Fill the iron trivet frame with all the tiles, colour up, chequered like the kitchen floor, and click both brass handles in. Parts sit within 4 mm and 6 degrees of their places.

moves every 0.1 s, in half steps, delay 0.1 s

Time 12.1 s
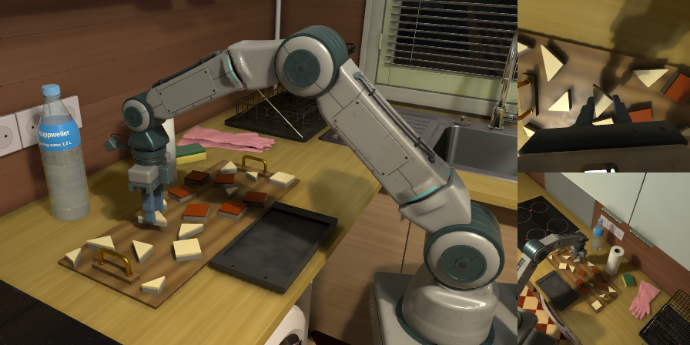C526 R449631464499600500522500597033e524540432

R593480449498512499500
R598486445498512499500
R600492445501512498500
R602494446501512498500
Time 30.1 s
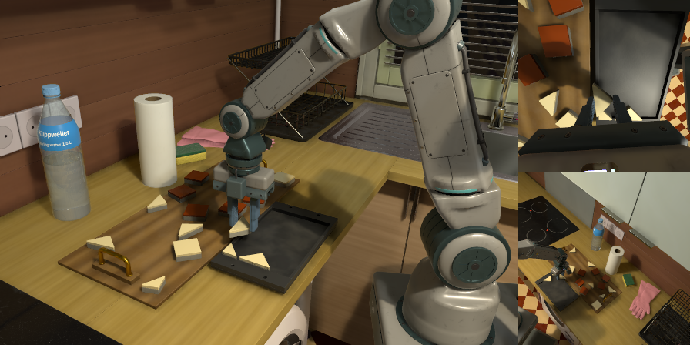C526 R496630452499600500592501460033e556518415

R508508503
R502504501500504500500
hold
R500498500500500500500
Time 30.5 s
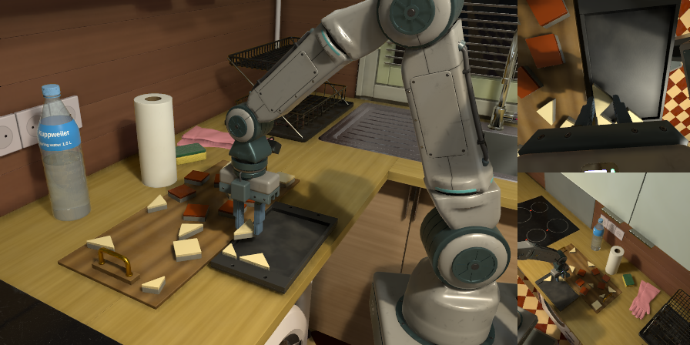C526 R498631452499600500588501453033e556518415

hold
R500500500
R501504498
R503508499
R502520501
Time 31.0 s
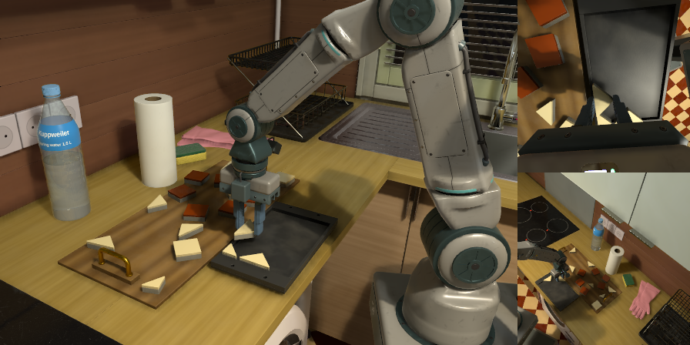C526 R498631452499600500588501453033e556518415

R500528500
R497524501
R496512502
hold
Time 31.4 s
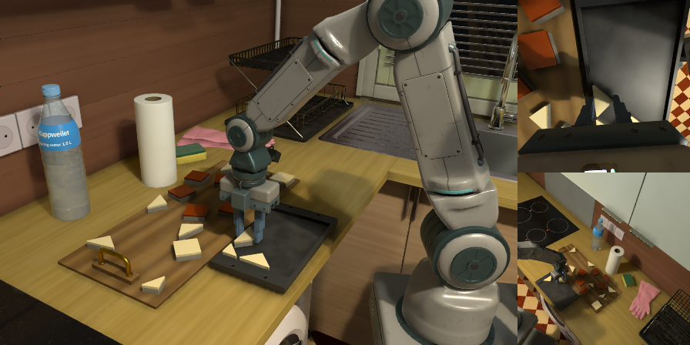C526 R498636452500600500588501453033e553519415

hold
hold
R497502501500500500510
R500502500500500500506
hold
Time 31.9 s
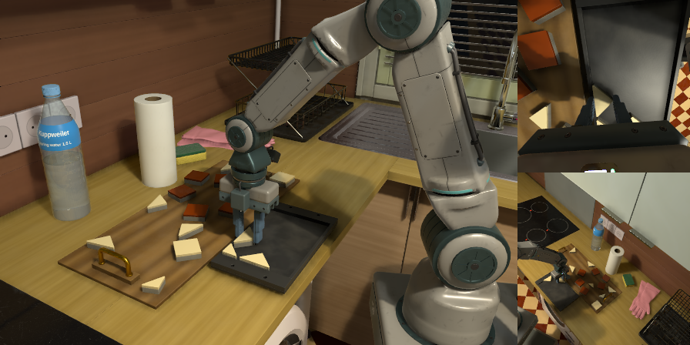C526 R498636453500600500588500453041e552519416

R500498500
hold
hold
hold
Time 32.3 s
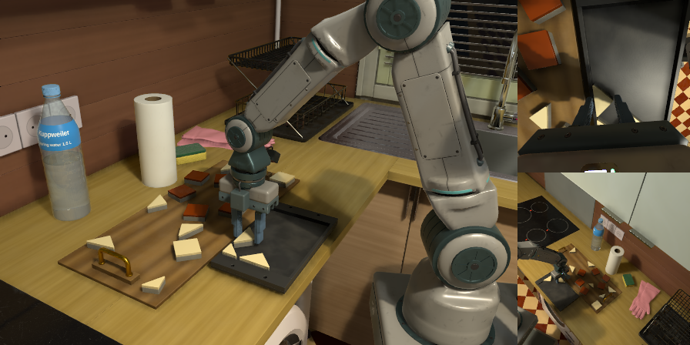C526 R498636453500600500588500453039e552519416

R500490500
R497478501
R484470506500506500500
R464470510500510500503
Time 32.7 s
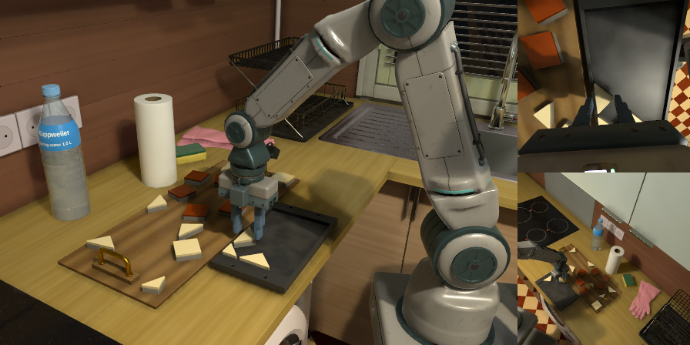C526 R497633453499600500588501453039e554519415

R438476516500514500500
R419482523500516500500
R410492526500516500500
R410500526500516500500
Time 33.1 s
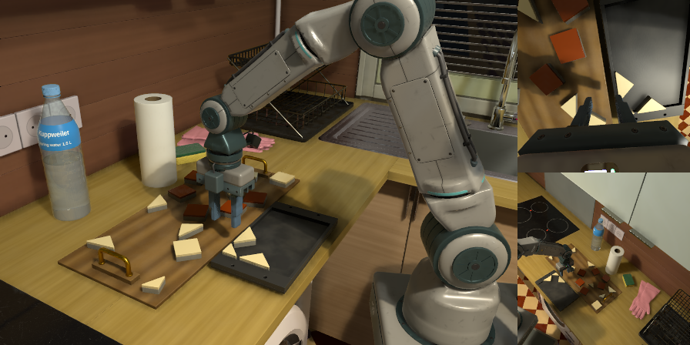C526 R484628457500600500583500444042e547521415

R417508523500516500500
R427512518500518500500
R448516513502516501500
R469516510501512503500
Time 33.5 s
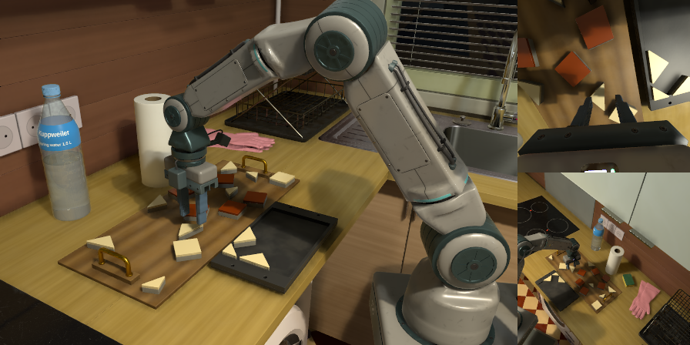C526 R467630461500600500575500434042e533530417

R487510505501506503500
R496504502
R500498500500500500500
hold
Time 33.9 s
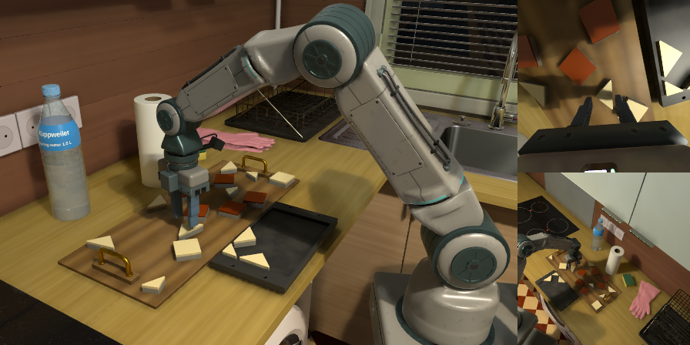C526 R464632462499600500572501431042e529532418

R500500500
R500502500
R500514500
R502524501500502500500
R502524501
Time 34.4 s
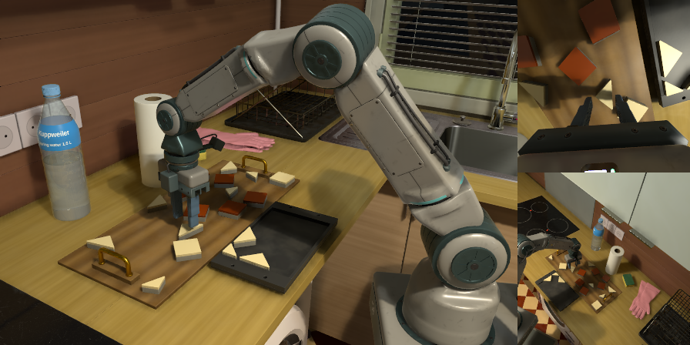C526 R464633462499600500572501431042e529533418

R502516501
R500510500
hold
hold
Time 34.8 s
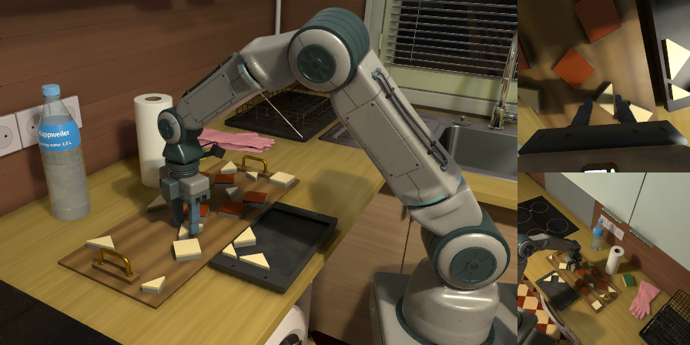C526 R465637462499600500572501430042e527534419

R500500500500500500460
R502500501500500500460
R500500500500500500490
R500500500500500500490
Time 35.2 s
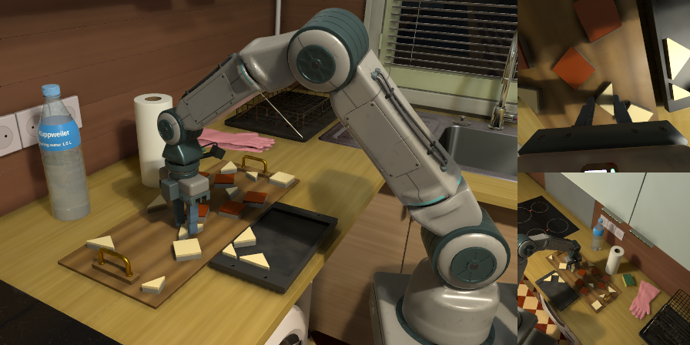C526 R464637462499600500572501430033e527534419

R500500500500500500490
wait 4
R500484500
R503470499
R520464499500496500500
R541466496500492500500
